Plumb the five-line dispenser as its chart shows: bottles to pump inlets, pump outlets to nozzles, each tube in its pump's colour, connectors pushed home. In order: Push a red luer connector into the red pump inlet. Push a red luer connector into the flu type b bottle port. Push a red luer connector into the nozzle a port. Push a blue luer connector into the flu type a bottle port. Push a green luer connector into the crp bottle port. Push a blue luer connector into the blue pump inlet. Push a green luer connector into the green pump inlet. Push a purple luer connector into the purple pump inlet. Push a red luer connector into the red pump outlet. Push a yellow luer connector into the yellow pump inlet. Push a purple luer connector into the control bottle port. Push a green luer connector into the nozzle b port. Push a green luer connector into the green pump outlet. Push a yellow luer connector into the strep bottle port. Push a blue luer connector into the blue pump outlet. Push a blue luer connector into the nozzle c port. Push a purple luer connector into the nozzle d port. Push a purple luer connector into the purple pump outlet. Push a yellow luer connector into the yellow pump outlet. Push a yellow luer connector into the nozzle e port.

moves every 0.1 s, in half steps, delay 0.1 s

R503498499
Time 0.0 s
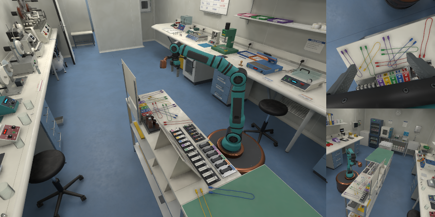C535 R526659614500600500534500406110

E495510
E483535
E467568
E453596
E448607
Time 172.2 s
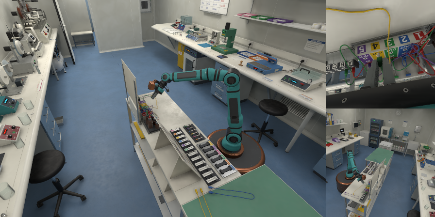C535 R471713597437572471541500409010

R430506431471502564500
R441510442475502555500
R453510454480502544500
R469506471488502532500
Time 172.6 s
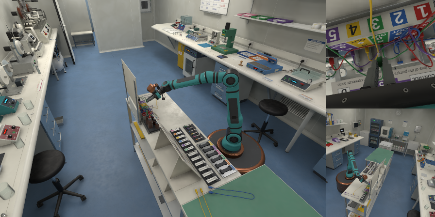C535 R460714586417541462542499409010

R484502482
hold
hold
hold
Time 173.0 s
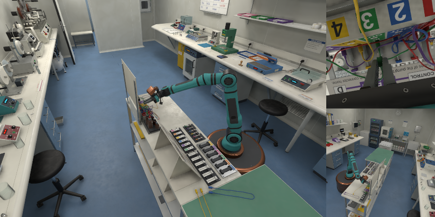C535 R455715582412528461541500409010

hold
R505506502
R509514504
R513524506
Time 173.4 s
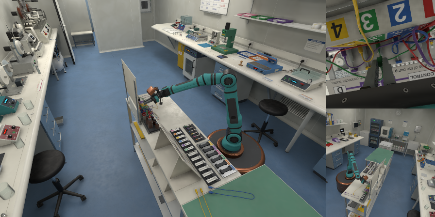C535 R455715582412528461541500409010

R513528506
R509526504
R506520501
R504512500
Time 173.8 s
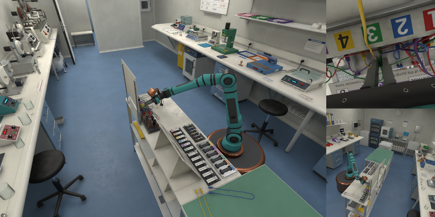C535 R457720583412528461541500409010

hold
hold
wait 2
R501500498
R502504496
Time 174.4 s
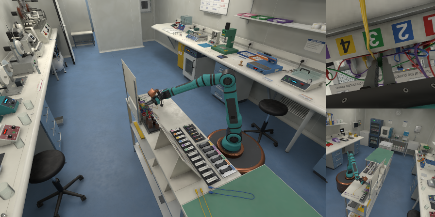C535 R457721583412528461541500409010

R502512496
R503516497
R503520499
R501524498
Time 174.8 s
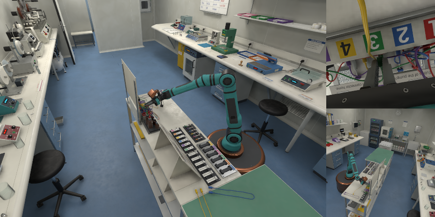C535 R457723583412527461541500409010

R501522498
hold
R501504498
R501496498
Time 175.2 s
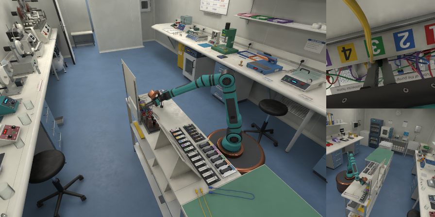C535 R457724583412526461541500409010

R501494498
hold
hold
hold
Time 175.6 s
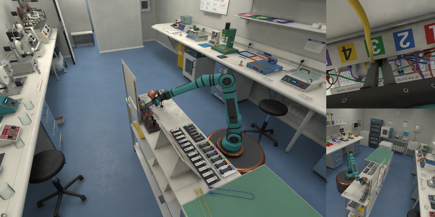C535 R457724583412528461541500409010

R503494499499500502510
hold
hold
R503496499500500500500
R514490504
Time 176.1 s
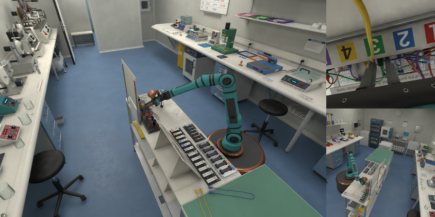C535 R457724583412527461541500409020

R532476512
R553458532503496493500
R570442560508488482500
R573438586517480468500
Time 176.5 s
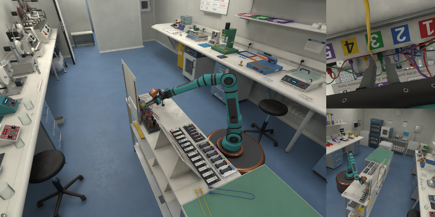C535 R462721585413529460542500409020

R566442604525472456500
R559448615533468447500
R553452623539464442500
R554450630544464440504
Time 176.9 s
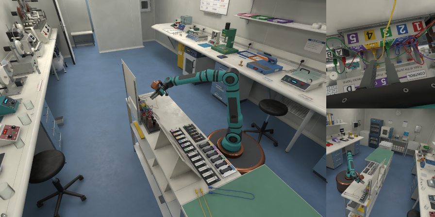C535 R471712600428551453555501416020

R557448633548464441500
R556448634549464442500
R555448630551464446500
R549452617549466453500
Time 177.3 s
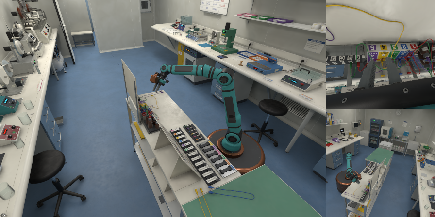C535 R479705620457580459570501429024

R540458595542472462500
R530466570531480472500
R519480542
R510488520509494493500
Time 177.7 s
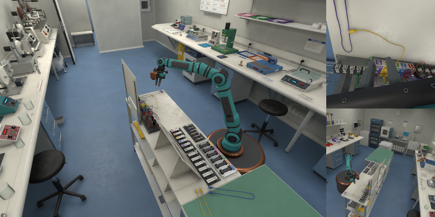C535 R485699635479594473580500440024

hold
hold
hold
R497504502503488498500
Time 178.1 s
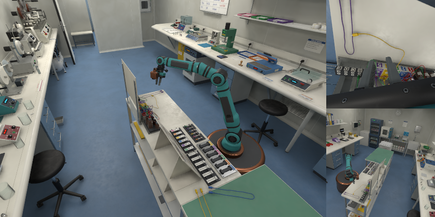C535 R486698637482595475581500441024

R493512508508474494500
R487524512514456492500
R483532518519444492500
R482536520521436492500
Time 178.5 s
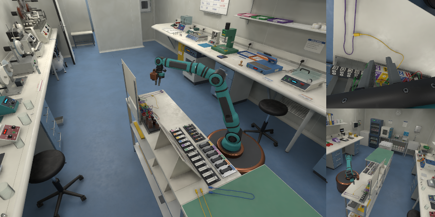C535 R485701638487596477588500453024

R479538521523432493500
R478540521526430494500
R479540522526428497500
R480540524526428499500
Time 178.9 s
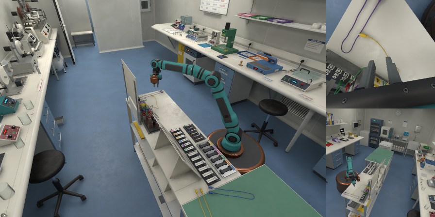C535 R481707642498599486599501487024

R478540524526428502500
R478540524526428504500
R477540524527428507500
R478538524527428510500
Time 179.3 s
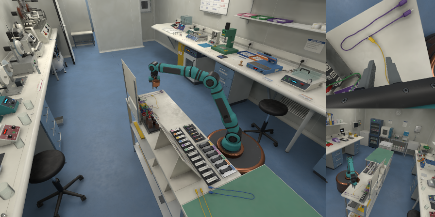C535 R477714646499600500597501526024

R478538522524430512500
R480536522522432514500
R479536521520436513500
R484530516515446513500
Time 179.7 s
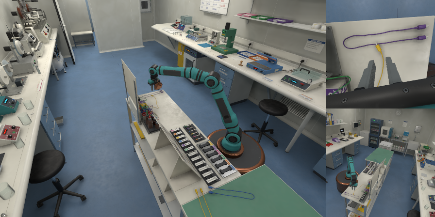C535 R474720649491599511580501560024

R488522511512458510500
R493512507
R498504504504488504500
R501498502
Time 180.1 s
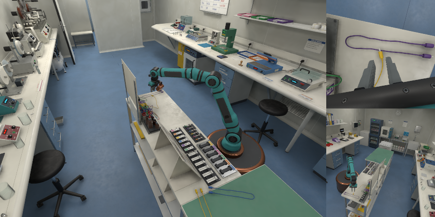C535 R471724651484598514565500576024

hold
hold
hold
R500520497
R499544496
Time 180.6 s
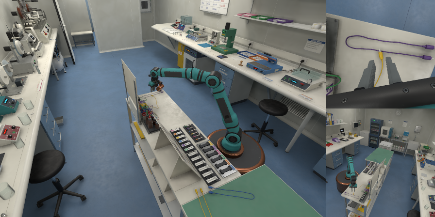C535 R471724652483597514564500577024

R498568494
R498576494
R498564494
R500548494
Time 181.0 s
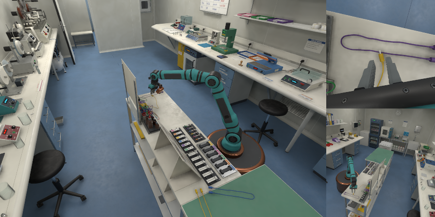C535 R471733651483597514564500577024

R502526496
R503512497
hold
hold
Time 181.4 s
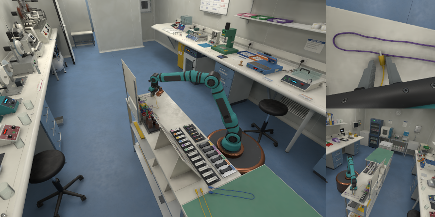C535 R470739651483597514564500577024

R502498499500500500476
hold
hold
R502496499
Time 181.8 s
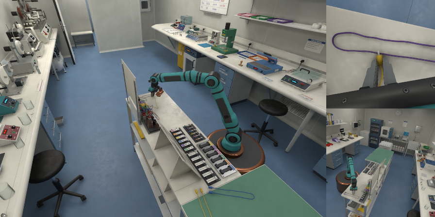C535 R470740651483597514564500577011

hold
hold
R502496499500500500511
hold
hold
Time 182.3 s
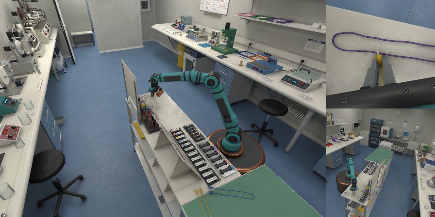C535 R470740651483597514564500577014

hold
R503482500
R503456500
R503432500
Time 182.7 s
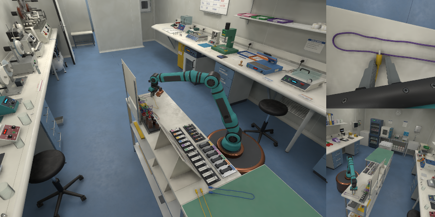C535 R470740651483598514564500577022

R503422500
R503434497
R502456499
hold
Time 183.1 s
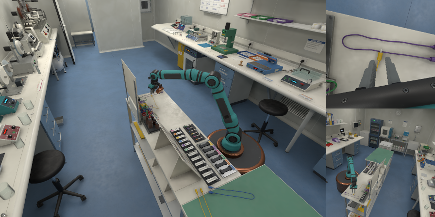C535 R470730651483598514564500577022

hold
hold
hold
R502500499500510500494
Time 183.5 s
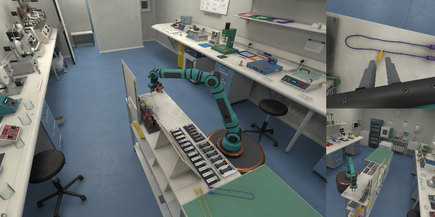C535 R470727651483598514564500577022

R502506499500524500500
R499512498500540500500
R499516499500552500500
R497522500501560501500
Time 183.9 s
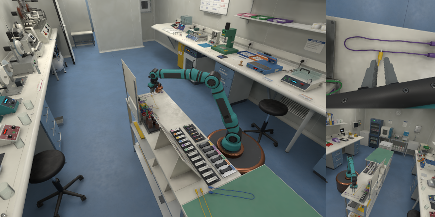C535 R470728651484598516571500570016

R497528500502562501500
R497538500502550501500
R498546499500534500500
R501544498500518500500
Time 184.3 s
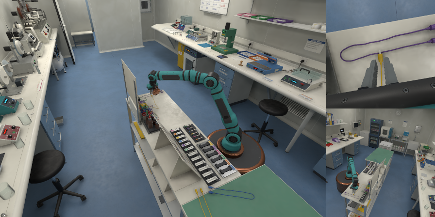C535 R469733651490597520589500545016

R501536498
R503522499
hold
hold
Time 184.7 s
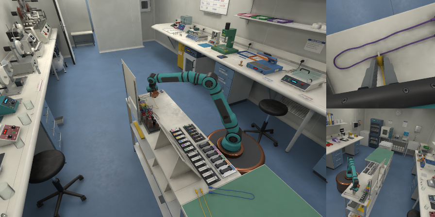C535 R469739651492597521593500537016

hold
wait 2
R503498499500500500484
hold
hold
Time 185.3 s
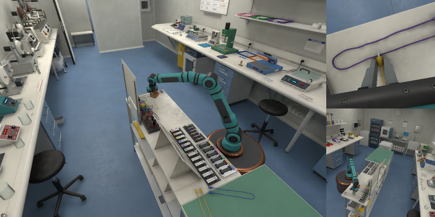C535 R469740651492597521593500538014

hold
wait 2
R503478499
R502454494500502500500
R506424479494510498500
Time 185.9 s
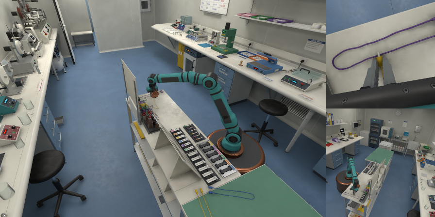C535 R469739651492597521593500537011

R514408454488520497500
R524416417476538495500
R532432386469552493500
R539448365460562494500
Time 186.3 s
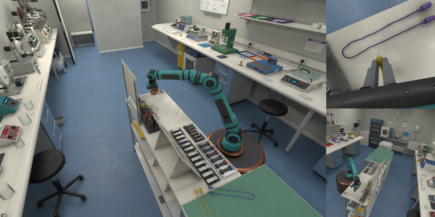C535 R471727643495599515597501526011

R541456355458566495500
R540460352456568500500
R541460350456568504500
R541460350454568508500
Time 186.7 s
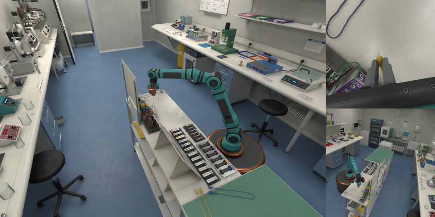C535 R477720622499600494600501491011

R542460349455568512500
R541460349457568516500
R541460350458568520500
R542460351460568524500
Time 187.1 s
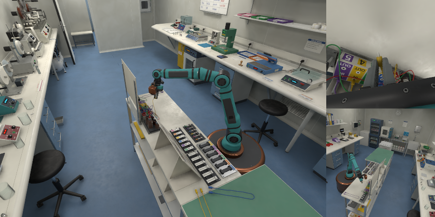C535 R482715599487596475590501456011

R541460350463568527500
R538462349465568531500
R533466350465566536500
R520472349465560545500
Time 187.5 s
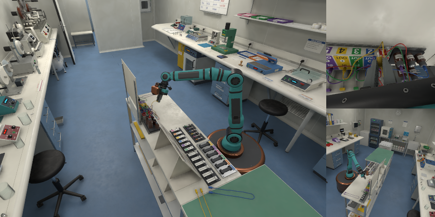C535 R488709576463586466569500427011

R509478352463552552500
R495486368464538556500
R484494386468526555500
R476500407473518553500
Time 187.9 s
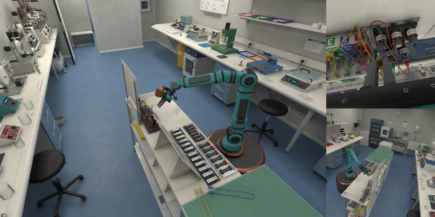C535 R488706553434566465547500412011

R472504423478512547500
R473508438480508541500
R473510445482504538500
R472510452483502536500
